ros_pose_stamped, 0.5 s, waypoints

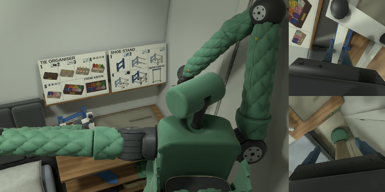R 444 -15 581, 0 0 -100, 0 -100 0, 110. L 563 575 294, 80 29 -53, -42 -37 -83, 23. Base. Camera -689 285 1579, 77 -7 -64, -3 -100 7
right_pose: {position: {x: 0.4439, y: -0.0149, z: 0.5806}, orientation: {x: 1.000, y: 0.000, z: -0.001, w: 0.001}}
right_gripper: {position: 0.1100}
left_pose: {position: {x: 0.5630, y: 0.5747, z: 0.2938}, orientation: {x: -0.763, y: 0.426, z: -0.318, w: 0.367}}
left_gripper: {position: 0.0231}
base: {forward: 0.0000, left: 0.0000, turn_left: 0.000}

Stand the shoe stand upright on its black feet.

right_pose: {position: {x: 0.4440, y: -0.0148, z: 0.5806}, orientation: {x: 1.000, y: 0.000, z: -0.002, w: 0.001}}
left_pose: {position: {x: 0.4695, y: 0.5415, z: 0.2161}, orientation: {x: -0.670, y: 0.376, z: -0.418, w: 0.485}}
left_gripper: {position: 0.0012}
